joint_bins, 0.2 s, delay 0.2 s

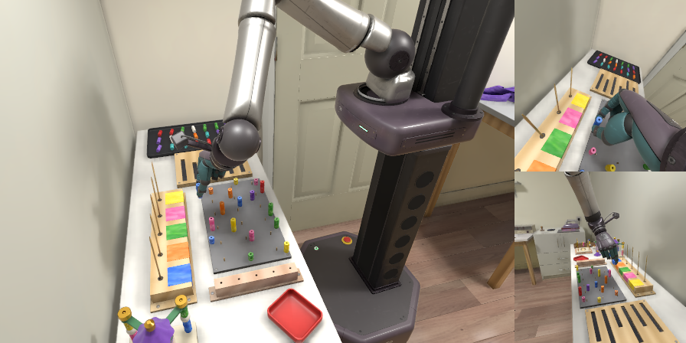R joints 9 62 46 95 94 -81 -4, 569 63 110, 34 -3 -94, -9 -100 0, 2, tips 15 34 124, 16 56 125, 7 44 65, -10 41 58, -21 41 53. Torso joints 754. Base. Camera 614 699 611, -23 -78 -59, -96 29 -1

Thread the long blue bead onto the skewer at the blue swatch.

113 131 130 104 129 121 111 0 128 128 128 128 128 128 128 128 128 128 128 128 128 128 128 128 128 128 128
